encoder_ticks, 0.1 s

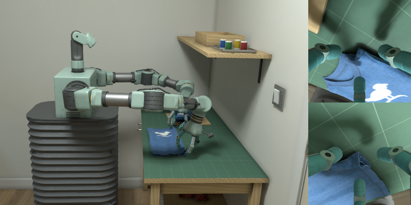R joints 95 22 -110 59 -104 110 -34, 573 -200 36, -27 -2 -96, -82 -53 23, 53, tips 0 -35 147, 30 17 147, -30 17 147. L joints 90 20 -97 61 -116 117 -26, 564 153 35, -27 0 -96, 85 -47 -24, 55, tips 0 36 147, 31 -17 146, -30 -17 146. Torso joints 254. Base. Camera 301 -1573 672, 7 96 -28, 100 -7 3
3132,2299,800,2719,861,3302,1663,53,0,-35,147,30,17,147,-30,17,147,3068,2274,949,2742,725,3385,1748,55,0,36,147,31,-17,146,-30,-17,146,254,0,0,2048

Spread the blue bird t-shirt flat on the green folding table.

3161,2334,819,2797,848,3276,1721,53,0,-35,147,30,17,147,-30,17,147,3091,2305,968,2820,710,3370,1806,54,0,35,146,31,-18,146,-30,-17,146,254,0,0,2048
